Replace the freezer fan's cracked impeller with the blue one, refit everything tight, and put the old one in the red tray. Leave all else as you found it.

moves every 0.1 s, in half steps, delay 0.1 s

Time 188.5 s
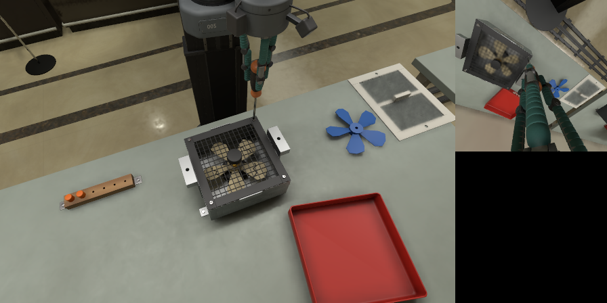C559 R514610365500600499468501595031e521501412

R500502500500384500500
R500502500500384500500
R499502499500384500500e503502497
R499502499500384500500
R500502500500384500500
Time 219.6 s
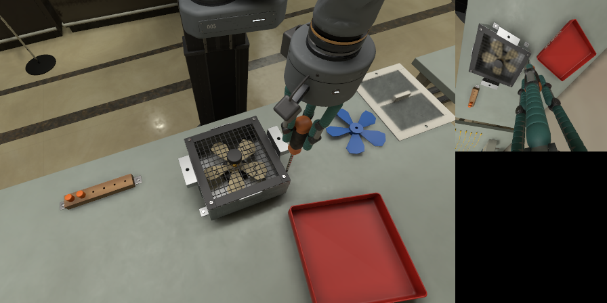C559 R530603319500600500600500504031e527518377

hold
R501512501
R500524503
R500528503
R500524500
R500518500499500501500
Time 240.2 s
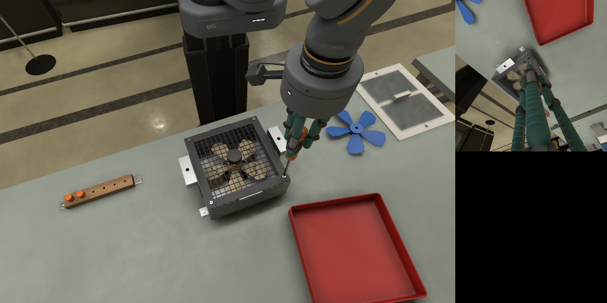C559 R530610319500600500565500424031e520511372

R500504500500428500500
R500504500500472500500
hold
hold
R500500500
R500498500500508500500
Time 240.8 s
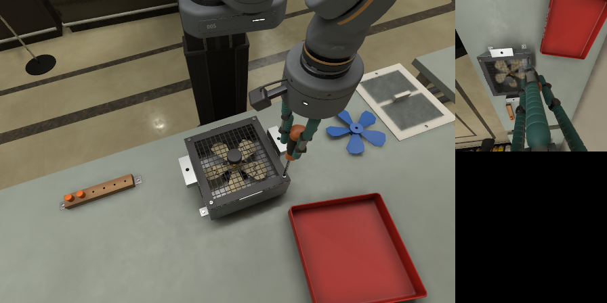C559 R530610319500600500586500448031e520511372

R500496500500548500500
R499498501500592500500
R500500503500614500500
R500500500500618500500
R500500500500618500500
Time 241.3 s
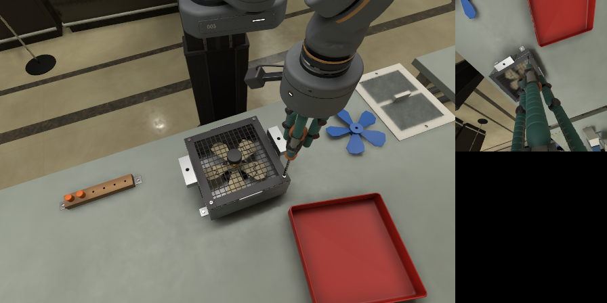C559 R530610320500600500524500403031e521512373

R500500500500618500500
R501498501500618500500
R501498501500618500500e514510505
R500500500500618500500
R500500500500618500500
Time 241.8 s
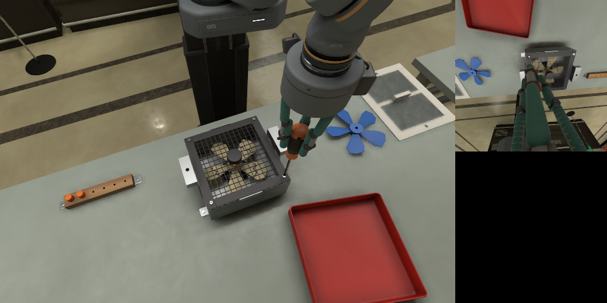C559 R530609320500600500432500426031e524514374

R500500500500618500500
R500500500500618500500
R500500500499618499500
R501500501500618500500
R501500501500618500500
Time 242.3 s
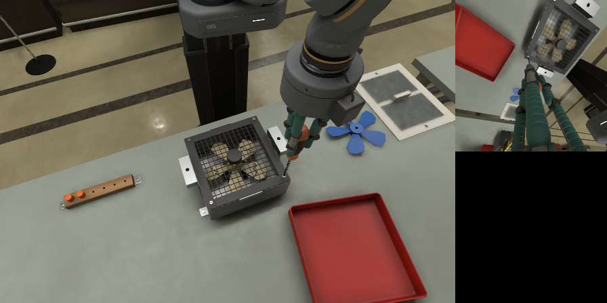C559 R530610320500600500404501527031e525515375

R503500500500618500500
R501500499500618500500
R501500499500618500500e509514505
R500500500499618499500
R500500500499618499500
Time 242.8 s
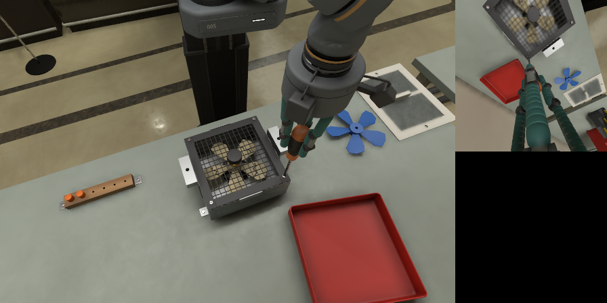C559 R530610319500600500480500598031e527518376

R500500500500618500500
R500500497500620500500
R501504499500620500500
R500506500500602500500
R500506500499520499500
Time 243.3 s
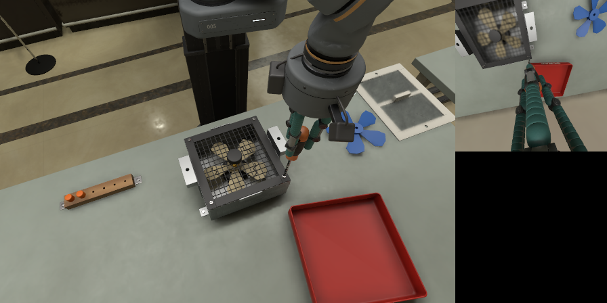C559 R530610319499600500577501563031e528520376

R500506500500432500500
R501506499500390500500
R501504499500382500500
R500504500500380500500e497496497
R500504500500378500500
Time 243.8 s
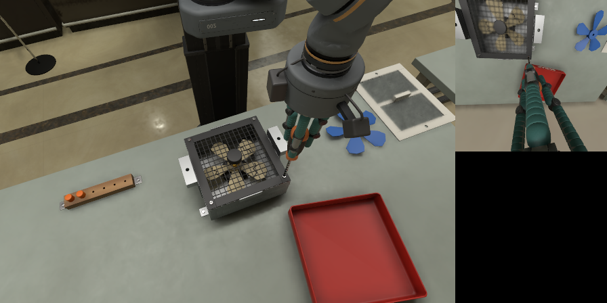C559 R530610320500600500521500598031e527518376

R500504500500378500500
R500504500500380500500
R500504500500380500500
R500504500500378500500
R500504500500378500500
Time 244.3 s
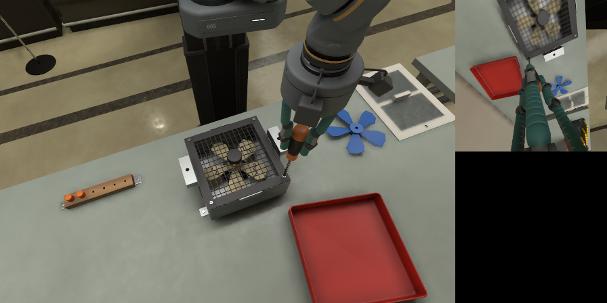C559 R530610320500600499422500563031e526515375

R500504500500380500500
R499504499500380500500e497500494
R500504497501380501500
R501504499500380500500
R500504500500378500500
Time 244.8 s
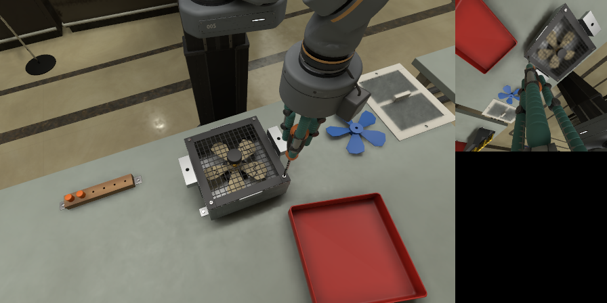C559 R530610320500600500408500460031e524514374

R499504499500378500500
R500504500500378500500
R500504500500380500500
R501504499500380500500
R501504499500380500500
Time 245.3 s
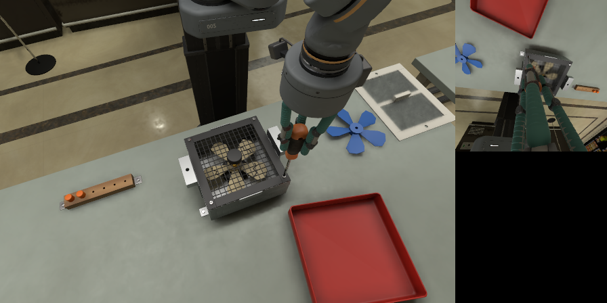C559 R530610320500600500494500400031e522512373

R501504499500380500500
R500504500500380500500e496498496
R500504500500386500500
R500504500500428500500
R501504499500472500500
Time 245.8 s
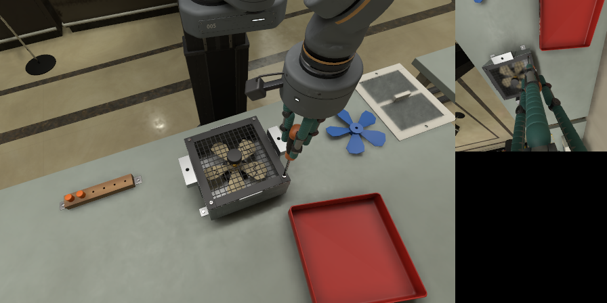C559 R530610319500600500583500444031e520511372

R500504500500494500500
hold
hold
R500498500
R500486500
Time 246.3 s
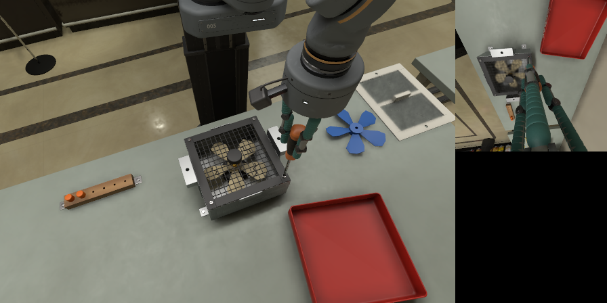C559 R530610319500600500586500448031e520511372

R499466510500504500500
R498450523500510500500
R497450550500522500500
R496460574500534500500
R495478589501540501500
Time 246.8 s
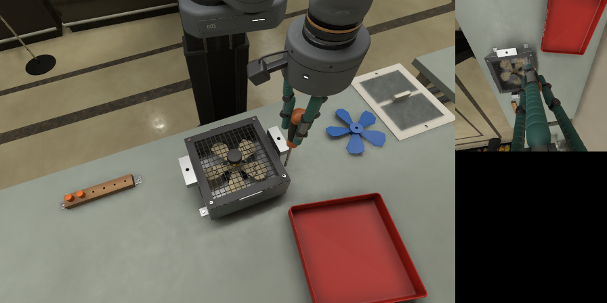C559 R529599329500600499576499435031e518505384

R494494591503540500500
R495504569503532500500
R495506543501520501500
R499504518
R500502506503502500500
